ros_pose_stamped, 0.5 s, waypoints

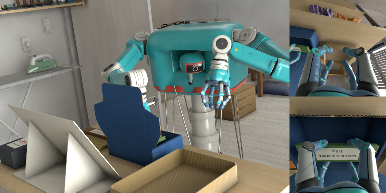R 519 11 84, 5 4 -100, 82 57 6, 69, tips 0 -41 123, 40 0 123, 0 41 123, -40 0 123. L 423 268 187, 43 0 -90, -64 71 -31, 38, tips 0 25 123, 26 0 123, 0 -26 123, -26 0 123. Base. Camera 1584 817 584, -78 -57 -26, -56 82 -12
right_pose: {position: {x: 0.5194, y: 0.0113, z: 0.0837}, orientation: {x: 0.465, y: 0.885, z: 0.027, w: 0.013}}
right_gripper: {position: 0.0691}
right_thumb: {thumb_x: 0.0000, thumb_y: -0.0411, thumb_z: 0.1227}
right_index: {index_x: 0.0397, index_y: 0.0000, index_z: 0.1228}
right_middle: {middle_x: 0.0000, middle_y: 0.0413, middle_z: 0.1229}
right_ring: {ring_x: -0.0400, ring_y: 0.0000, ring_z: 0.1228}
left_pose: {position: {x: 0.4233, y: 0.2683, z: 0.1875}, orientation: {x: -0.372, y: 0.902, z: -0.086, w: 0.202}}
left_gripper: {position: 0.0375}
left_thumb: {thumb_x: 0.0000, thumb_y: 0.0254, thumb_z: 0.1231}
left_index: {index_x: 0.0255, index_y: 0.0000, index_z: 0.1227}
left_middle: {middle_x: 0.0000, middle_y: -0.0255, middle_z: 0.1227}
left_ring: {ring_x: -0.0255, ring_y: 0.0000, ring_z: 0.1227}
base: {forward: 0.0000, left: 0.0000, turn_left: 0.000}

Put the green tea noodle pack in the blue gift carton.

right_pose: {position: {x: 0.5195, y: 0.0116, z: 0.0251}, orientation: {x: 0.466, y: 0.885, z: -0.003, w: -0.003}}
right_gripper: {position: 0.0546}
right_thumb: {thumb_x: 0.0000, thumb_y: -0.0227, thumb_z: 0.1180}
right_index: {index_x: 0.0117, index_y: -0.0030, index_z: 0.1138}
right_middle: {middle_x: 0.0000, middle_y: 0.0125, middle_z: 0.1145}
right_ring: {ring_x: -0.0120, ring_y: -0.0030, ring_z: 0.1138}
left_pose: {position: {x: 0.4231, y: 0.2682, z: 0.1876}, orientation: {x: -0.372, y: 0.902, z: -0.086, w: 0.202}}
left_gripper: {position: 0.0379}
left_thumb: {thumb_x: 0.0000, thumb_y: 0.0255, thumb_z: 0.1231}
left_index: {index_x: 0.0259, index_y: 0.0000, index_z: 0.1228}
left_middle: {middle_x: 0.0000, middle_y: -0.0259, middle_z: 0.1228}
left_ring: {ring_x: -0.0259, ring_y: 0.0000, ring_z: 0.1228}
